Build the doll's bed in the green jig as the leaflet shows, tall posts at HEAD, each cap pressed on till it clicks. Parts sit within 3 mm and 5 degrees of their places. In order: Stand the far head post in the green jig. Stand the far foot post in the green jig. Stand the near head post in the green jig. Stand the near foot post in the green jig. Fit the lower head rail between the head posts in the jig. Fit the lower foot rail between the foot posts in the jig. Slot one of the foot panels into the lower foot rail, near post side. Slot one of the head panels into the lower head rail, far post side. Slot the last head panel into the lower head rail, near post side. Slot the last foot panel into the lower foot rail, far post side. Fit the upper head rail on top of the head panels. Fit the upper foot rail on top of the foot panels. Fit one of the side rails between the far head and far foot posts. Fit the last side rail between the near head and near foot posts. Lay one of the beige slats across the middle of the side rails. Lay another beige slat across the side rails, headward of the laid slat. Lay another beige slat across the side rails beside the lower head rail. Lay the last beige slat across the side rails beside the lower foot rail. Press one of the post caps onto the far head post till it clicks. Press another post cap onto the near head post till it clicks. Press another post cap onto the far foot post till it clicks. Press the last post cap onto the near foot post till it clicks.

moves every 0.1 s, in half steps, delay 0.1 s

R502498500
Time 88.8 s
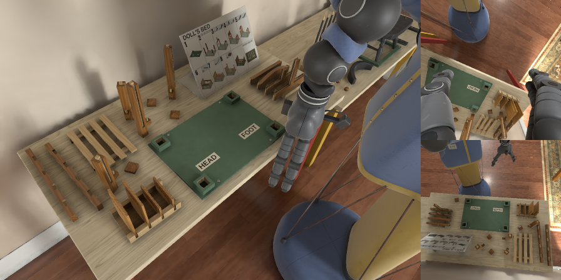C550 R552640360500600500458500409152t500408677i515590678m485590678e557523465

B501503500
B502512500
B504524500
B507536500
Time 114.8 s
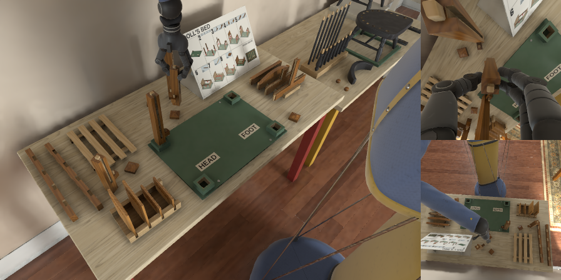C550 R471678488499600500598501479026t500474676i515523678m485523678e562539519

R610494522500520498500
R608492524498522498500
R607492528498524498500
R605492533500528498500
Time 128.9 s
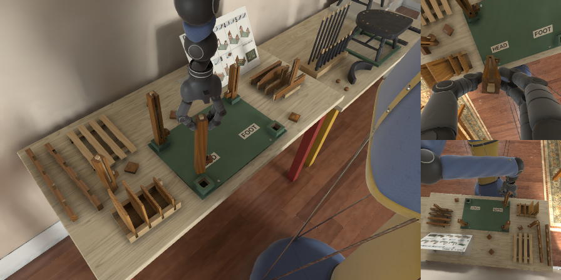C550 R496657398500600500592500539026t500475676i515524677m485523678e528522489

R508506467500468500500
R504508483500474500500
R501508496500480500500
R502504498498484500500
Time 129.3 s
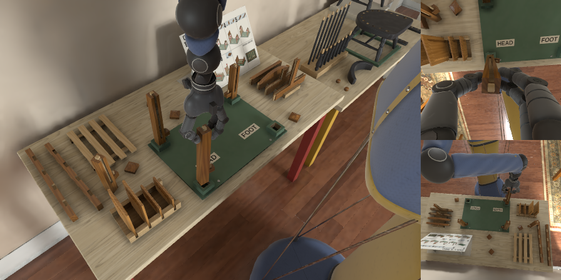C550 R498660390501600500580499560026t500475676i515524677m485523678e522522482

R502502498498488500500
R502500498500492500500
R499500496
R499498496500498500500
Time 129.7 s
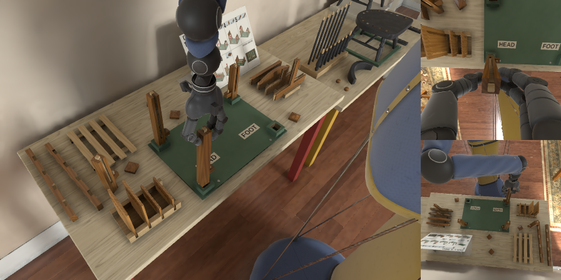C550 R498661390501600499574500567026t500475676i515524677m485523678e522523482

hold
hold
R501496496502500502500
R501496496
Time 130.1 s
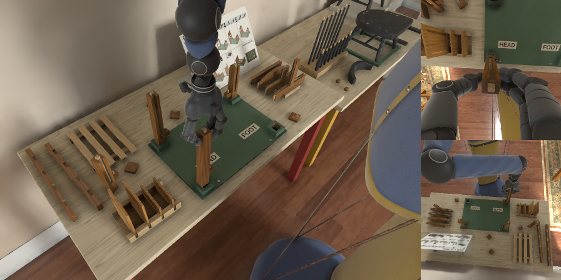C550 R498661390501600499573500568026t500475676i515524677m485523678e522523482

hold
hold
hold
R502500500
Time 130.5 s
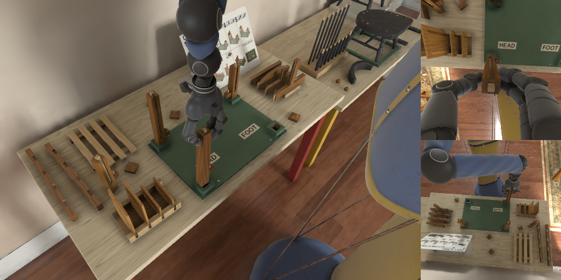C550 R498661390500600500573500568026t500475676i515524677m485523678e522522481

R504502499
R506504499
R506506501
R506508499
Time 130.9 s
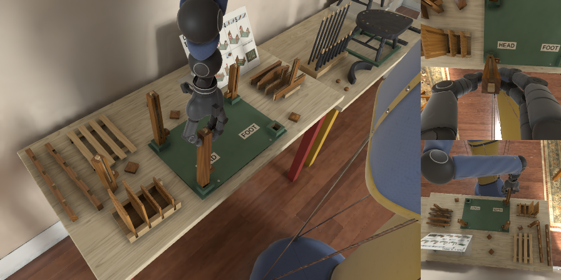C550 R499662391500600500573500568026t500475676i515524677m485523678e522523482

R504508497
R502506498
R500506498
R502508498
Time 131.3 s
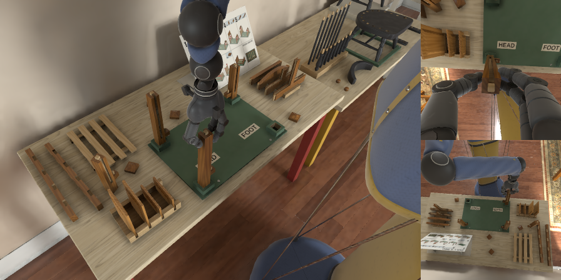C550 R499664391500600500573500568026t500475676i515524677m485523678e522525482

R502508498
R502508498
R501508496
R501508496
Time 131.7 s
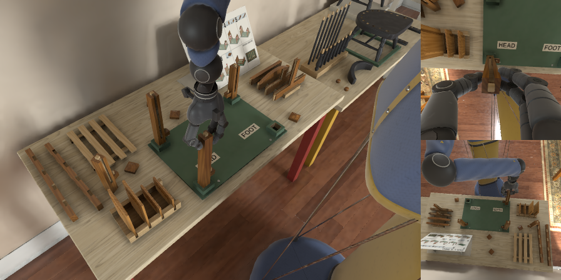C550 R499667391500600500573500568026t500475675i515524677m485523678e522527482

R500510498500500500500
R500510498
R502510498
R502506498
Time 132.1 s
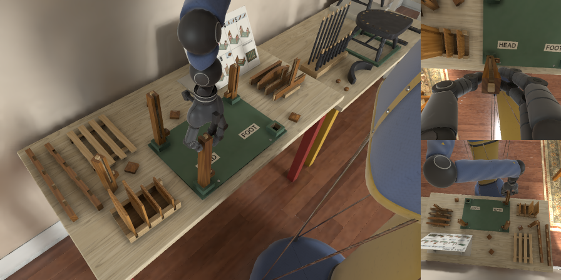C550 R499669391500600500573500568026t500475675i515524677m485523678e522529482

R502496498
hold
hold
hold
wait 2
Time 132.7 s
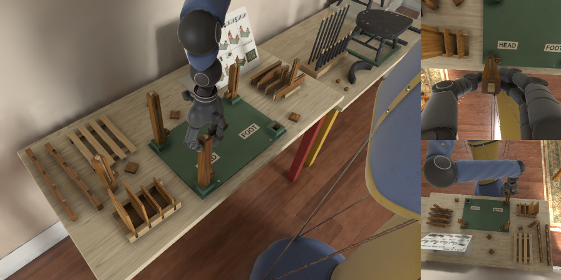C550 R499669391500600500573500568026t500475675i515524677m485523678e522529482

R501498496t500516494i500488496m500486495
Rt500505499i500496499m500495499
Rt500499500i500501500m500501500
Rt500498500i500502500m500502500
Rt500497500i500503500m500503500
Rt500497500i500504500m500504500
Ri500503500
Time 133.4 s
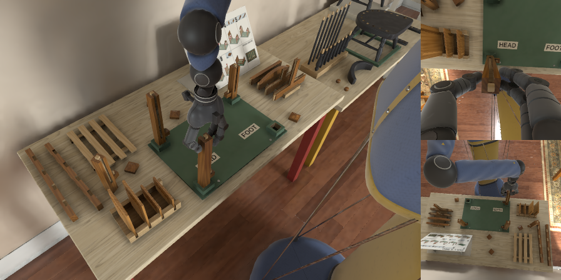C550 R499669391500600500573500568032t500471676i515527677m485526678e522529482

hold
R502494498
R502476498
R500456498
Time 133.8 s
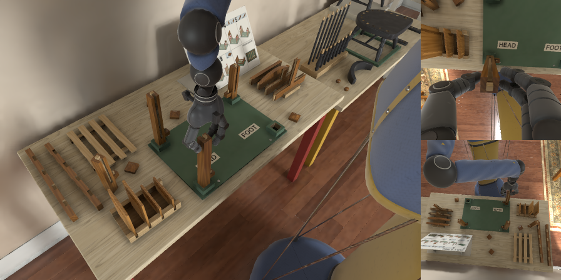C550 R499669391500600500573500568037t500470676i515529677m485529678e522529482

R501442496m500502500
R499436496500498500500t500496500i500504500m500505500
R485438496500492500500
R471450494500484498500i500504501
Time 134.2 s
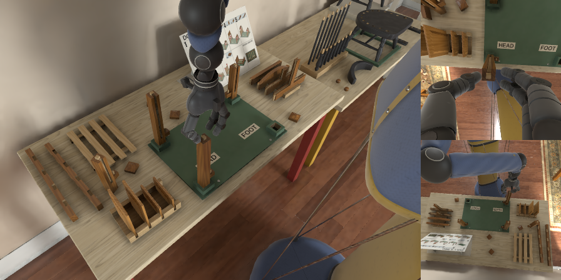C550 R499656391500600499572501569041t500468676i515531678m485532678e523521483

R440468490502480498500t500498501e487470476
R414488489502482500500e477480465
R399502487500484500500t500499500
R397512487500486500500
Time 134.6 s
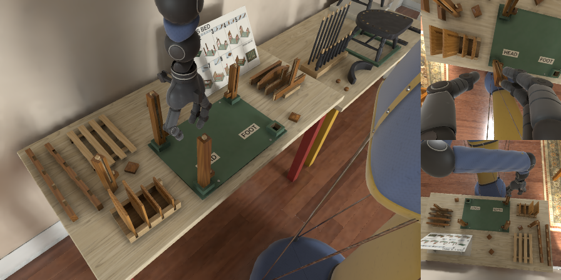C550 R484651389501600500562500578046t500465677i515534678m485534678e521514478

R400518489500488502500
R400518489500490502500
R400516491500492502500
R398514491500492502500
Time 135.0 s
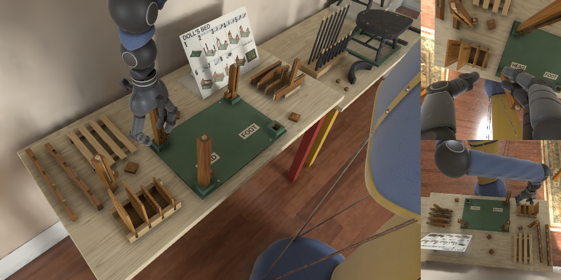C550 R461655387502600500555499583046t500465676i515534678m485534678e514517469

R397514495501492504500e468516444
R397512497501494504500
R397512497500494502500
R399514499500494502500
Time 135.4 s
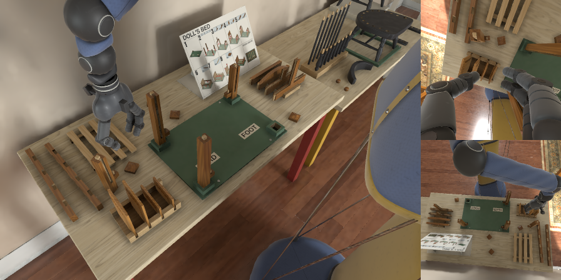C550 R441658386501600500551500586047t500465676i515534678m485534678e507520456

R405528500501494504500
R415542501503494504500
R441552500503494504500
R467554498
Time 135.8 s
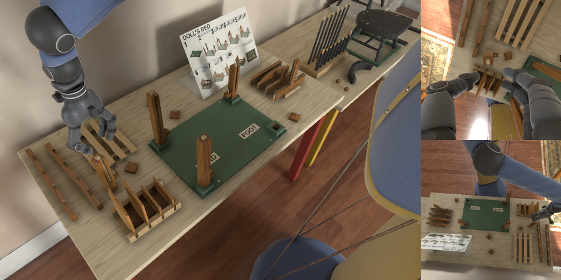C550 R419666386502600500546499589047t500465676i515534678m485534678e501528441

R486544500500496502500
R496530501
R500516500
R504510497
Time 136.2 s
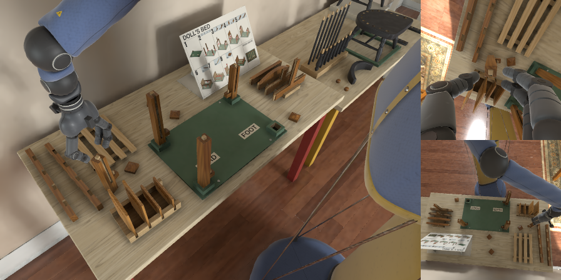C550 R415675386501600500544500590047t500465676i515534678m485534678e499535435

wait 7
R502498498
hold
hold
R502520498500498502500
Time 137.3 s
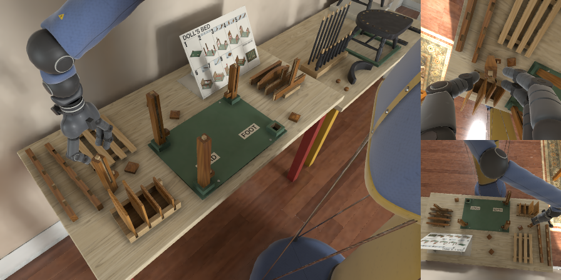C550 R415676386501600500544500590047t500465676i515534678m485534678e499537435

R502544498
R502554498
R500552498e500556484
R502546498e503558490
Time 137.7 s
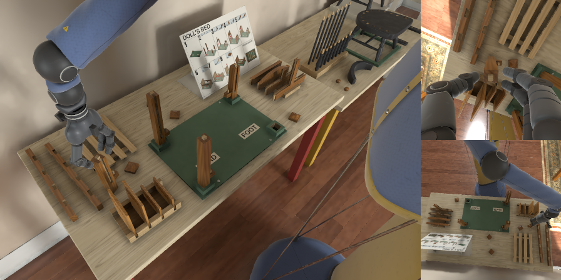C550 R415684386500600500543500590047t500465676i515534678m485534678e499542434

R502534500e501550490
R502516500
hold
hold
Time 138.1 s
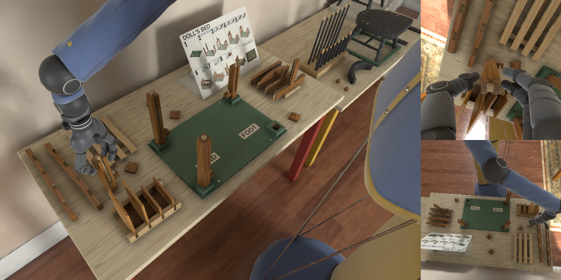C550 R415692387500600500543500590047t500465676i515534678m485534678e499551433

Rt500504500i500495500m500496500
Ri500494500m500495500
Rt500504500i500494500m500495500
Rt500504500i500494500m500495500
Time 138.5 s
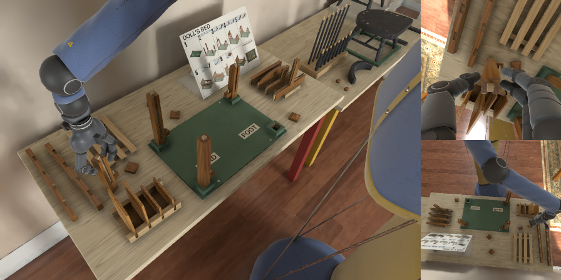C550 R415692386500600500543500590041t500467676i515530678m485531678e499551433

Rt500504500i500494500m500495500
Rt500504500i500494500m500495500
Rt500504500i500494500m500495500
Rt500499500i500499499m500495500
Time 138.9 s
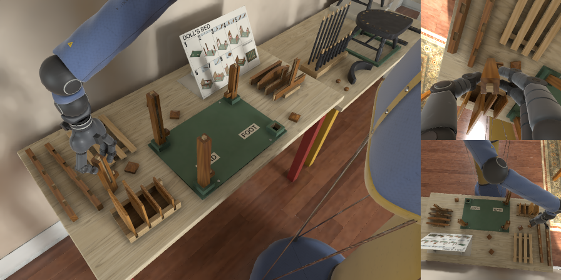C550 R415692386500600500543500590030t500472676i515524679m485525678e499551433

Rt500504499i500496498m500497499
Rt500513496i500489496m500492497
Rt500522492i500483495m500486495
Rt500524491i500481494m500484494
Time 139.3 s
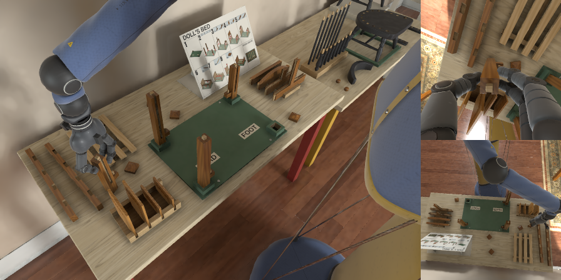C550 R415692386500600500543500590027t500473676i515522678m485523678e499551433

R504494497i500481493m500483494
R504486497500504500500
R502478498500510500500
R506474499500520500500
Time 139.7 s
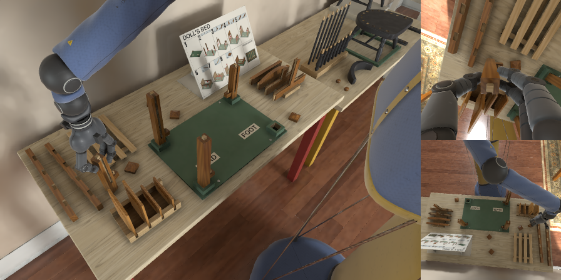C550 R415690386500600500545500589026t500474676i515522678m485522678e499550434

R512474502500530500500
R519474508500534500500
R526476511500536500500
R534478512500538500500
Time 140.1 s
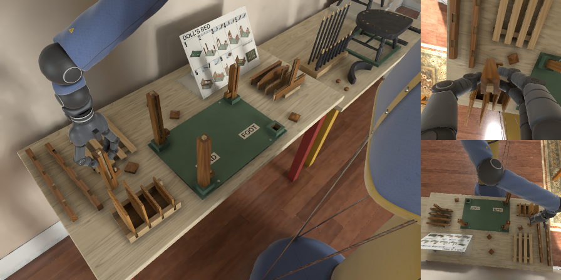C550 R418685388499600500564501577026t500474676i515522678m485522678e501548439

R541480517500538498500
R549482520500538498500
R555482521500538500500
R564484526500538500500
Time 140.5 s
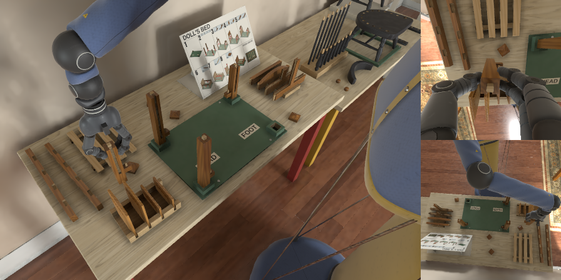C550 R427682392499600500583501555026t500474676i515522678m485522678e505548451

R570486529500538498500
R577488532500536498500
R583488535500536498500
R588490539500538498500
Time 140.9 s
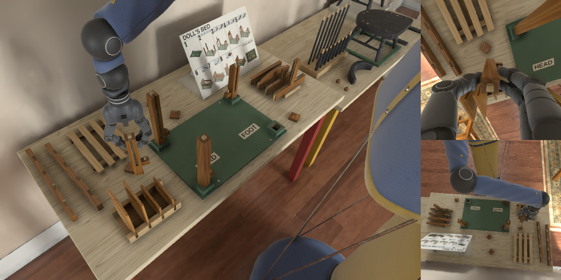C550 R443679400499600500596501530026t500474676i515522678m485522678e513549467

R592492540500538498500e550506572
R592492538500538498500
R590490537500538498500
R586492537500536498500
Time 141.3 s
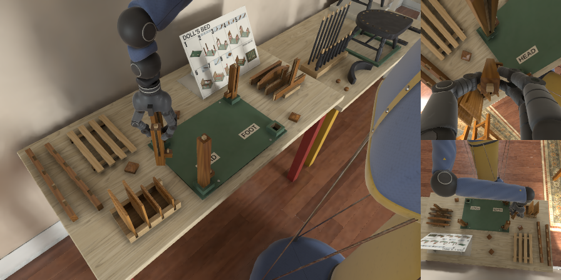C550 R462677409499600500600501501026t500474676i515522678m485522678e525550485

R583494535500536498500
R581496532500538498500
R579496532500538498500
R575496531500538498500e548494544
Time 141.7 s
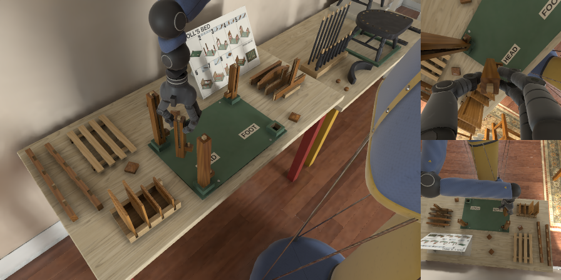C550 R478677416499600500597501476026t500474676i515522678m485522678e537552499

R570496529500538498500e537468535
R570494527502536498500e537472533
R570494527500536498500e549494538
R568496527500538498500e558508543
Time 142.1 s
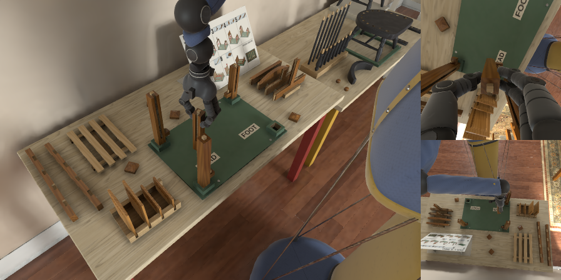C550 R496676424500600500584500446026t500474676i515522678m485522678e547548508

R566498528500538498500e558508541
R564498526500538500500e557508537
R564496524500538500500e557506533
R564498524500538498500e559508533
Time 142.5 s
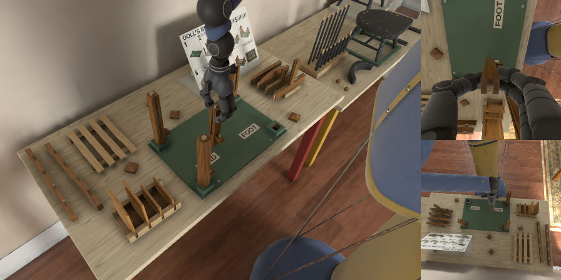C550 R510676431500600500565500424026t500474676i515522678m485522678e559549516

R562498524500536498500e559506531
R561498522500536500500e563506532
R559498522500538500500e560502528
R559500522500538498500e560504526
